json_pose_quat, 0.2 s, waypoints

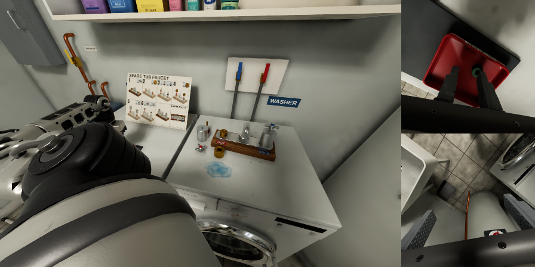R 358 -310 420, 0 0 -100, 0 100 0, 110. L 44 665 52, 0 0 -100, 86 -51 0, 30. Base. Head 55 38. Camera 90 70 474, 46 64 -61, 82 -58 0
{"right": {"position": [0.358, -0.310, 0.420], "rotation": [0.000, 0.000, 1.000, 0.000], "gripper": 0.110}, "left": {"position": [0.044, 0.665, 0.052], "rotation": [0.000, -0.868, -0.497, 0.002], "gripper": 0.030}, "base": [0.000, 0.000, 0.000], "head": [0.953, 0.659]}

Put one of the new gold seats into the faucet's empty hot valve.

{"left": {"position": [0.010, 0.687, 0.059]}}
